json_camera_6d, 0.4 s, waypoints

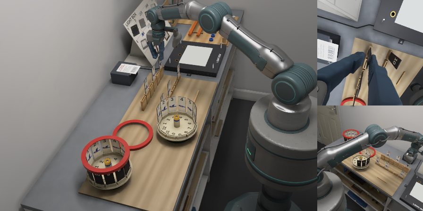R 9 -256 1867, 7 75 65, 95 16 -28, 16. Base. Camera 1175, -7 -75 -65
{"arm": {"position": [0.009, -0.256, 1.867], "rotation": [0.314, -0.638, 0.702, 0.947, 0.157, -0.281], "gripper": 0.016}, "base": [0.000, 0.000, 0.000]}

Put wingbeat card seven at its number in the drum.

{"arm": {"position": [0.009, -0.252, 1.871], "rotation": [0.313, -0.642, 0.700, 0.947, 0.157, -0.280], "gripper": 0.016}, "base": [0.000, 0.000, 0.000]}
